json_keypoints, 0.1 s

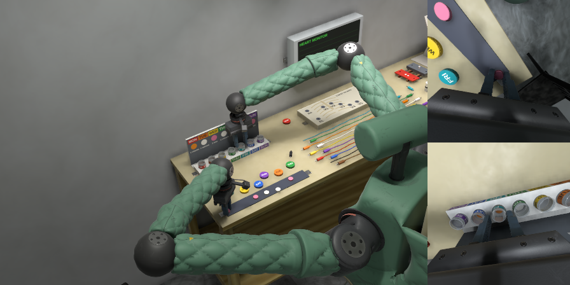R 796 -59 61, 0 0 -100, 27 96 0, 35. L 587 241 17, 0 0 -100, -42 91 0, 20. Base. Camera -366 1003 1279, 63 -49 -61, -68 -72 -12
{"right": {"points": [795.9, -58.7, 181.4, 788.4, -85.3, 61.5, 803.0, -32.6, 61.3]}, "left": {"points": [586.6, 241.2, 137.1, 578.4, 259.3, 17.1, 595.0, 223.0, 17.1]}, "base": [0.0, 0.0, 0.000]}

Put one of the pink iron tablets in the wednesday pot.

{"right": {"points": [781.9, -58.2, 193.6, 774.5, -84.8, 73.7, 789.1, -32.1, 73.6]}, "left": {"points": [588.2, 240.0, 153.2, 580.9, 256.2, 33.2, 595.5, 223.5, 33.2]}}
